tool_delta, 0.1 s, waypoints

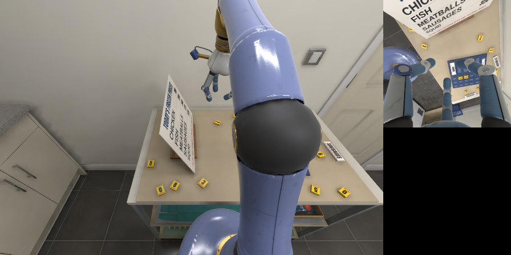R 88 300 457, -3 100 6, 80 -2 60, 47, tips 0 -35 147, 25 15 146, -26 15 146. Base. Camera 681, 0 71 70, 100 0 0

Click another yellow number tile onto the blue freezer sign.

R538395472493505449499t500504501i502501501m499500500 B500501500
